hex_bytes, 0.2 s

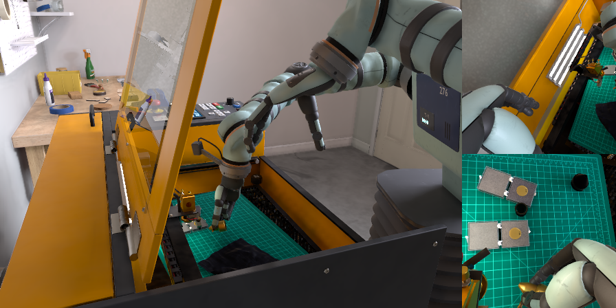R -30 418 670, -33 74 -59, 22 66 71, 2, tips 12 29 104, 13 50 105, 6 38 53. L 80 177 501, 0 100 0, 100 0 -4, 81, tips 13 10 103, 18 -89 104, 3 -90 105. Camera 459, 0 36 93, 100 0 0

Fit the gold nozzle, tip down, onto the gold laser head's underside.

8038057EB8F18D5A63FFF800800800800800800800800800800800800800800800000800800800800800800800800800
